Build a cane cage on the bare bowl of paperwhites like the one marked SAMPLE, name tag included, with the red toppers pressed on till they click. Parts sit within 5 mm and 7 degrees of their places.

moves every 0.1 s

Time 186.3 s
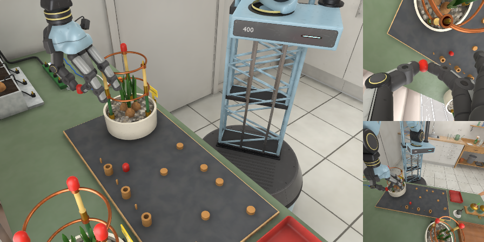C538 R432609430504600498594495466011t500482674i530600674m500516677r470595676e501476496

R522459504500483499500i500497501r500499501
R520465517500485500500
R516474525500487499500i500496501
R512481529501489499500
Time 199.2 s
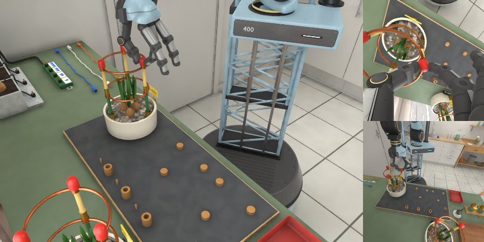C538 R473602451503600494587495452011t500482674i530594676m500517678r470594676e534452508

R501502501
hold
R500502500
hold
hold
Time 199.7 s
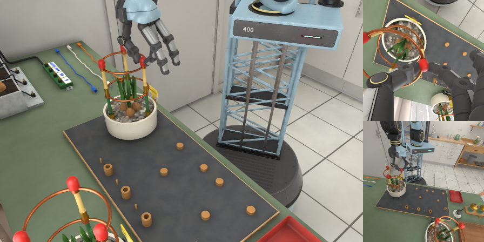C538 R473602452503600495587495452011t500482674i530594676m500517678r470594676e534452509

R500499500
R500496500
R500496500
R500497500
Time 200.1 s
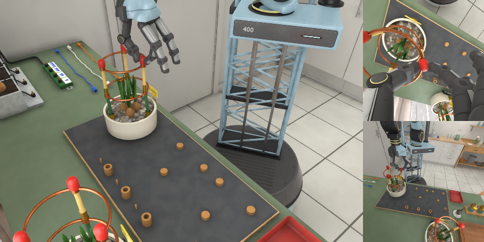C538 R473601452503600495587495452011t500482675i530594676m500517678r470594676e535452509

hold
hold
R500498500
R500497500
R500497500
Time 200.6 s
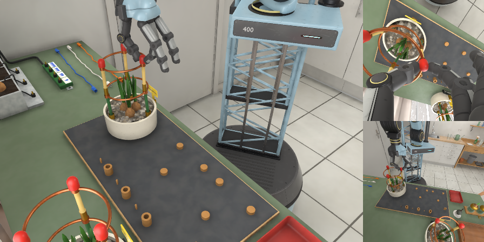C538 R473600452503600495587495452011t500482675i530594676m500517678r470594676e535452509

hold
hold
hold
R500502500
R500505500
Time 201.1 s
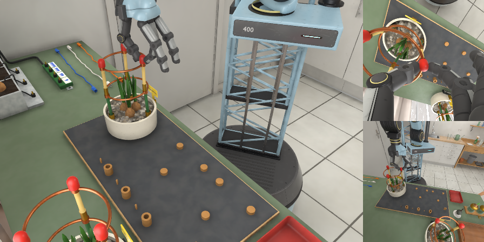C538 R473600451503600495587495452011t500482675i530594676m500517678r470594676e535452509

R500506500
R500505501
hold
hold
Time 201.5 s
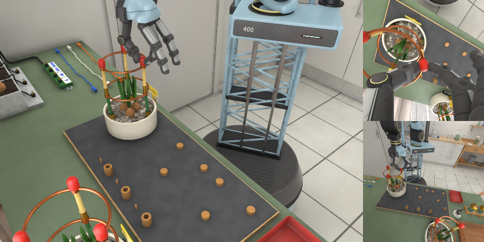C538 R473601452503600495587494452011t500482674i530594676m500517678r470594676e534452509

hold
R500501498
R500501497
hold
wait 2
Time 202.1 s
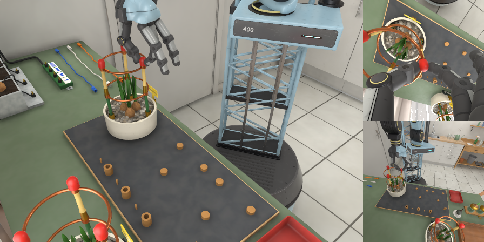C538 R473601451503600495587495452011t500482674i530594676m500517678r470594676e534452508

R500500500t500521490m500465482
Rt500501500m500499500
R500500500t500499500m500500501
Rm500501500
Rt500500499
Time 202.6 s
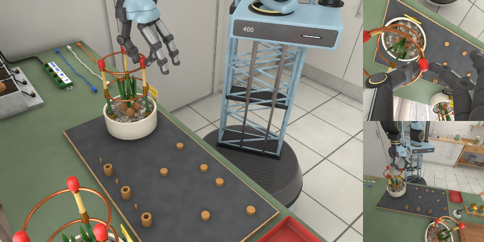C538 R473601451503600495587495452016t500480675i530594676m500520679r470594676e534452509

Rt500500499
Rt500496500i500502499m500503499r500502499
Rt500490500i500515492m500509499r500515492
Rt500484501i500517491m500514499r500517491
Rt500488501i500521488m500510500r500517490
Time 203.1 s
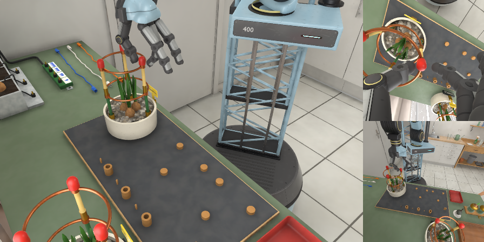C538 R473601451503600495587495452036t500469675i530608669m500529678r470608669e534452508

Rt500495500i500517488m500505500r500515490
Ri500513490r500513490
Rt500501500i500508493m500499500r500511492
hold
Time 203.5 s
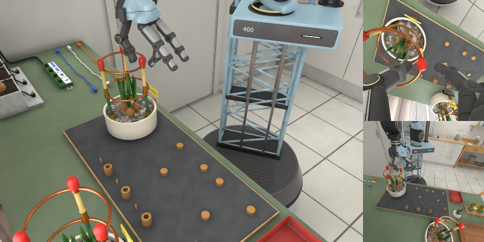C538 R473601451503600495587495452041t500467675i530623658m500531678r470623659e534452508

hold
R500490500t500496500m500504500r500501499
R501479500t500493500m500508500
R504468502t500489500m500511500
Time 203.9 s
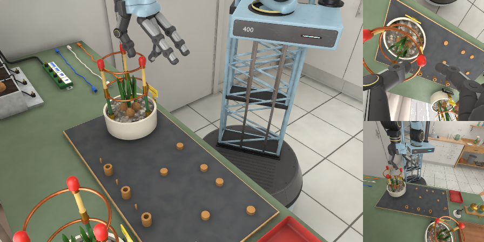C538 R474596451503600495587495452049t500463676i530624657m500535678r470624657e537451510

R507464505t500488500m500512500
R513466510t500487500m500512500
R519470515t500489500i500501500m500510500
R522477518
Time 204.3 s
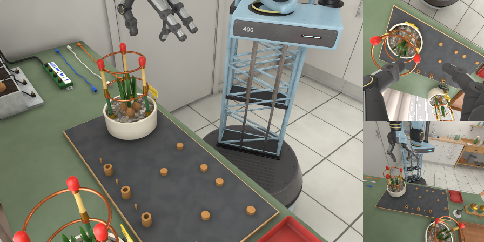C538 R480582456503600494587495452074t500450676i530625657m500548678r470625657e551446515

R521482517
R518487515
R514489511
R508494507
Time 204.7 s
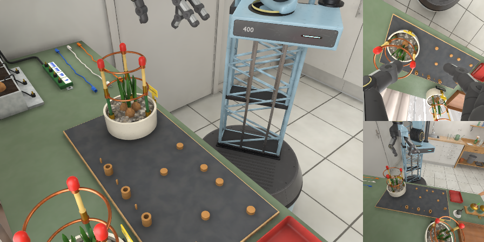C538 R487576462503600494587495452078t500448675i530625657m500550678r470625657e563443520

hold
hold
hold
R495504495t500502500m500498500
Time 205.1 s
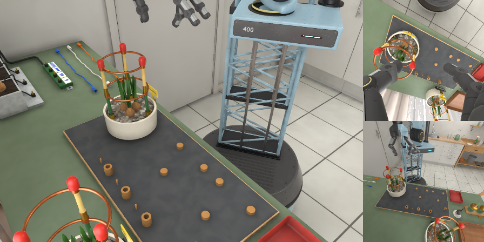C538 R487576462503600495587495452079t500448675i530625657m500550678r470625657e564443520

R488509490t500506500m500495500
R480515486501500499500t500509500m500491500
R478517485502500499500t500511500m500489500
R479518484t500512500m500488500
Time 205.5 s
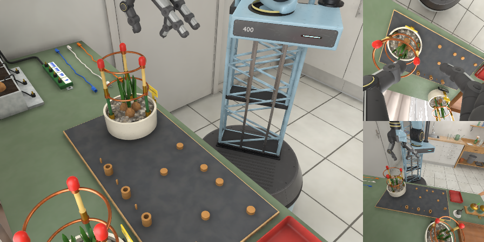C538 R479583456504600497587495452061t500456676i530625657m500541678r470625657e552446516

R481518485501500500500t500512500m500488500
R485518489501500499500t500503500m500499500
R489518492t500511498i500497502m500483496r500497503
R494516495t500501500i500500499m500499500r500501500
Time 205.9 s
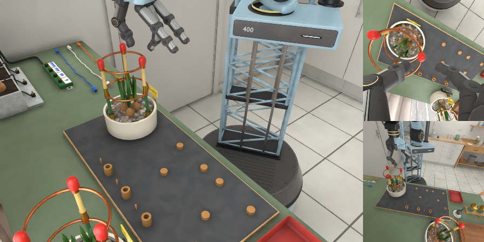C538 R473591451506600498587494452040t500465675i530623658m500529677r470624658e540450511

R498513498t500504500i500501499m500496500
R500508500t500510498i500500501m500487497r500499500
Rt500525492i500496503m500463485r500496504
Rt500500501i500500501m500502501r500501499
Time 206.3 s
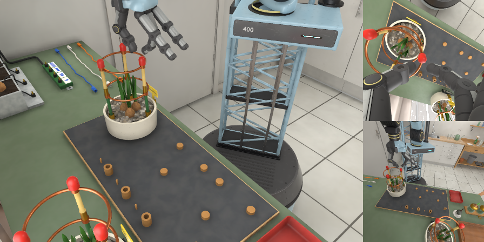C538 R473593451505600498587494452005t500479672i530621660m500508670r470620661e538451509

Rt500494502i500501498r500505496
Ri500503497r500504496
Ri500505496
Ri500503497r500501499
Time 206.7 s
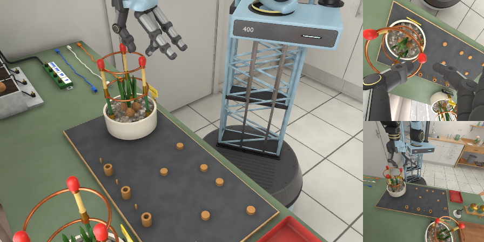C538 R473593451505600498587494452036t500469675i530620661m500528678r470622660e538451509

Ri500503497r500504496
Ri500505496
Ri500503497r500504497
hold
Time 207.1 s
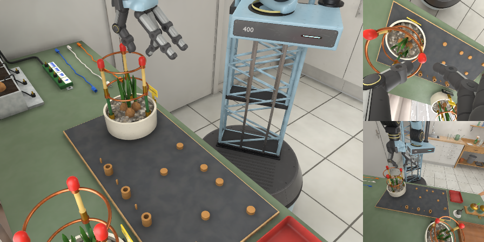C538 R473593451505600498587494452037t500469675i530621660m500529678r470624658e538451509

Ri500505496r500502498
Ri500503497
hold
R500502500t500502500i500503497m500498500
R500508501t500504500m500496500
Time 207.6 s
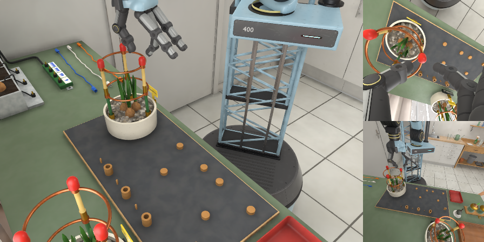C538 R473593451505600498587494452036t500469675i530619662m500529678r470625657e538451509

R500514502501500501500i500505495
R500516502t500504500m500496500
R501513501t500504500m500496500
R501509500t500504500m500496500
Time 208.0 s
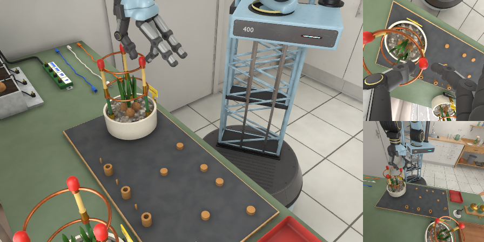C538 R473599452505600499587495451027t500473675i530619662m500524678r470625657e535452508

R500505500t500504500m500496500
R500502500t500504500m500496500
Rt500504500m500496500
Rt500504500m500496500
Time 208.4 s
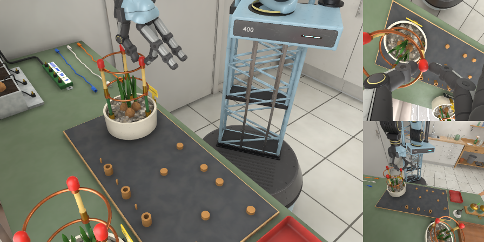C538 R473601452504600499587495451018t500477675i530619662m500520678r470625657e534453507

Rt500504500m500496500
Rt500499500m500498499
R501500499t500503499i500504497m500493497r500497503
R502500499t500506497i500499500m500488495r500493506
R503500499t500509497i500495504m500487495r500493506
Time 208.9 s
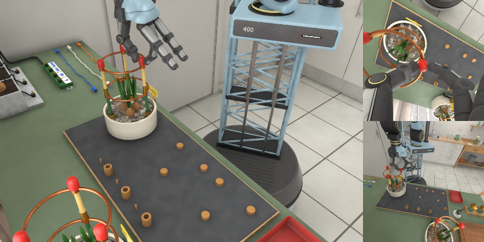C538 R473601452504600499587495451015t500479675i530620661m500517677r470623659e534453507

Rt500509497i500492506m500487495r500493506
Ri500492506r500492506
Ri500492506r500492506
Ri500492505r500492506
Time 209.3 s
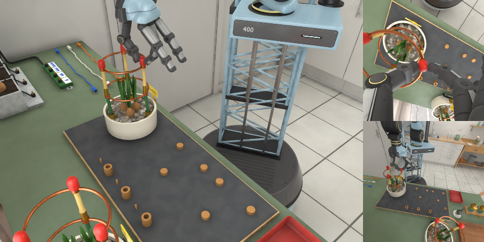C538 R474601451504600499587495451014t500479675i530611668m500517677r470613666e534453507

Ri500492505r500492505
Rt500505498i500497502m500492497r500496503
R501499500t500501500i500504498m500498500r500502499
Rt500499500i500506497m500501500r500505496
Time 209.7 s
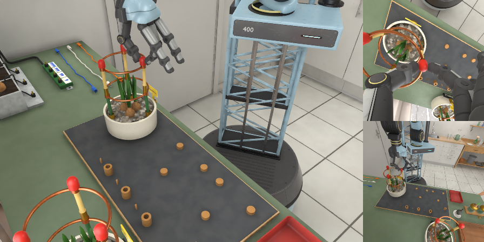C538 R474601451504600499587495451015t500479675i530607671m500517678r470609670e534453507

Rr500504497
Rt500499500
Rt500499500i500502499m500501500r500502498
Rt500496500m500504500r500503498
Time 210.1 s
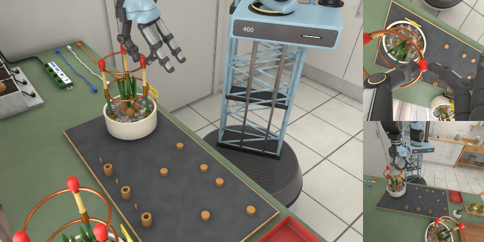C538 R474601451504600498587495451018t500477675i530610669m500519678r470607671e535452507

Rt500491500i500505496m500509500
Rt500490500i500507495m500509500r500514489
Rt500494500i500509493m500507500r500511491
Ri500510492r500508494
